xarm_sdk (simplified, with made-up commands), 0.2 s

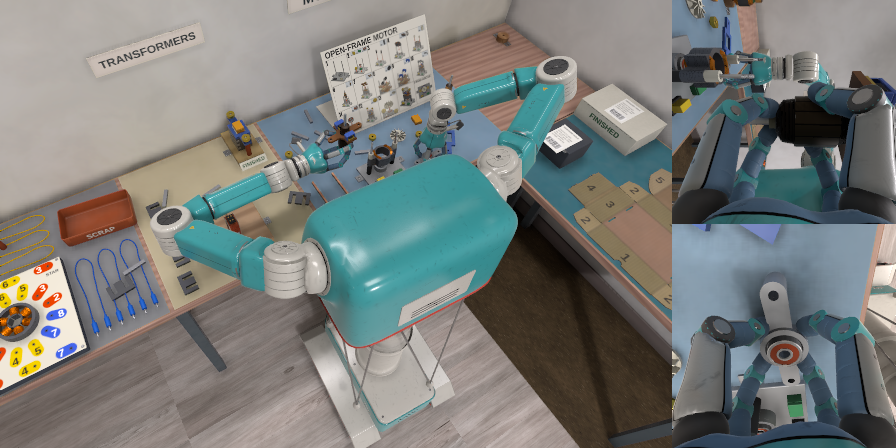R 344 -327 27, -1 3 -100, -65 76 3, 31, tips 0 -22 122, 22 0 122, 0 22 123, -22 0 123. L 377 -37 188, 7 -100 -1, 70 4 71, 35, tips 0 34 122, 14 0 122, 0 -14 122, -33 0 121. Base. Camera -368 390 1128, 47 -26 -84, -46 -89 1
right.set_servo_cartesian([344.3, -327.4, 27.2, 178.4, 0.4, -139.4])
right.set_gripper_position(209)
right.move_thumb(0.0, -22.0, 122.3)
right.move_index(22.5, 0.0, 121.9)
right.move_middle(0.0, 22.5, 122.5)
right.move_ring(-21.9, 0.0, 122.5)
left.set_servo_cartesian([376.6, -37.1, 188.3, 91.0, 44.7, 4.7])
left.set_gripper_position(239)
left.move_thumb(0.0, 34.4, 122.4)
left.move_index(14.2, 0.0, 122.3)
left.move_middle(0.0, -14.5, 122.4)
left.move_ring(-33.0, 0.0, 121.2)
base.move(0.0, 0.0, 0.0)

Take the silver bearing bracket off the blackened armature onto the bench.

right.set_servo_cartesian([344.4, -326.8, 26.8, 178.3, 0.4, -139.4])
right.set_gripper_position(111)
right.move_thumb(-0.5, -12.5, 118.3)
right.move_index(9.4, 0.5, 115.9)
right.move_middle(-1.5, 8.0, 116.0)
right.move_ring(-6.9, 0.5, 115.5)
left.set_servo_cartesian([376.1, -37.0, 188.8, 91.0, 44.7, 4.7])
left.set_gripper_position(136)
left.move_thumb(0.0, 16.3, 116.5)
left.move_index(-12.8, -5.0, 104.3)
left.move_middle(2.0, 6.5, 110.4)
left.move_ring(-7.0, -6.0, 110.2)
